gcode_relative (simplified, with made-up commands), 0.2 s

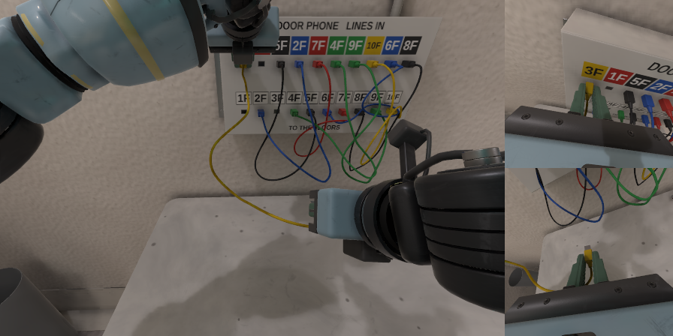R 488 -97 983, 75 19 -63, 11 -98 -16, 14. L 727 39 1173, 87 6 -49, 7 -100 0, 14. Base. Head 2 31. Camera 242 3 1206, 86 3 -51, 3 -100 0

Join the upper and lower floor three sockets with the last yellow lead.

T1 G91 G1 X0.0 Y0.0 Z0.0 A0.0 B0.0 C0.0 S0.3
T2 G91 G1 X-0.1 Y0.2 Z-0.3 A-0.1 B0.3 C-0.4 S28.0
M100 (base) -0.3 0.1 0.0
